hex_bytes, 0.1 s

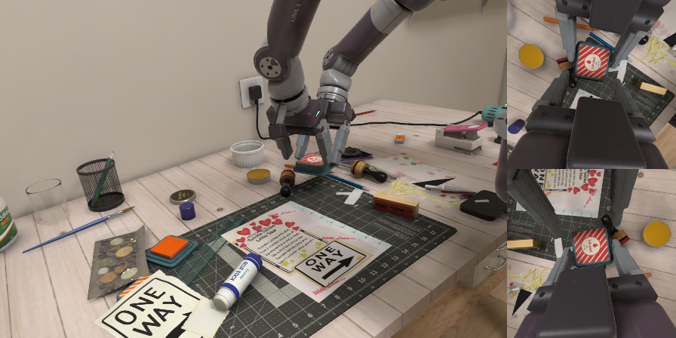R 107 308 748, -34 79 -51, -83 0 56, 74. L 80 281 705, 22 93 31, 82 -1 -57, 81. Camera 378, -4 39 92, 99 11 0

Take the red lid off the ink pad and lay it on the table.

8008008008008008005078177F586B80080080023E
